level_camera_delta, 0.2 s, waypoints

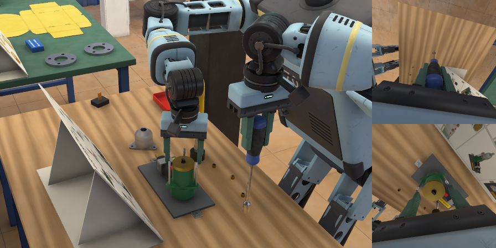R 8 723 1039, 0 100 1, -100 0 6, 69. L 142 515 802, -1 100 0, -90 -1 -44, 29. Base. Camera 849, 1 51 86, 100 -2 0

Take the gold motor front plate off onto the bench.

R500511500 L500500500500500500471
